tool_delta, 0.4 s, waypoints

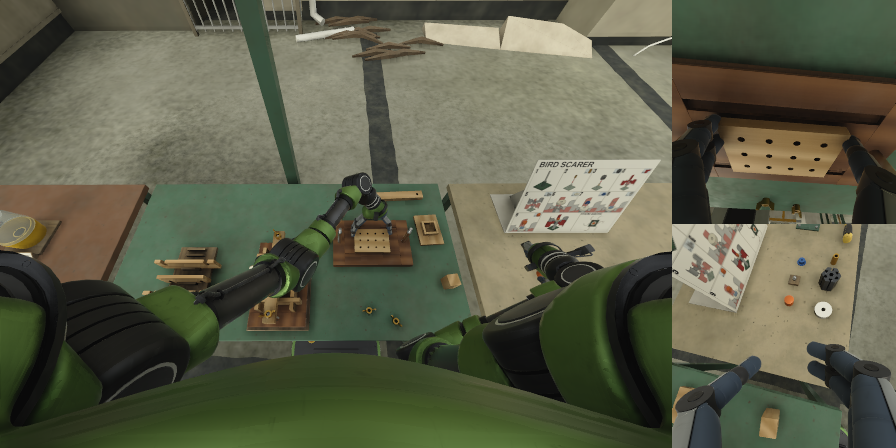R 558 633 204, 50 85 16, 31 0 -95, 50, tips 0 -34 146, 12 33 147, -12 33 147. L 138 831 407, 0 96 -28, 100 -1 0, 126, tips 0 73 145, 12 -74 146, -12 -73 146. Base. Head 0 62. Camera 875, 0 88 47, 100 0 0

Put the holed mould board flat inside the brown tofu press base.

R500500500500500500501t500499500i500500500m500500500 L501500502t500501500i500499501m500499500 B500500500
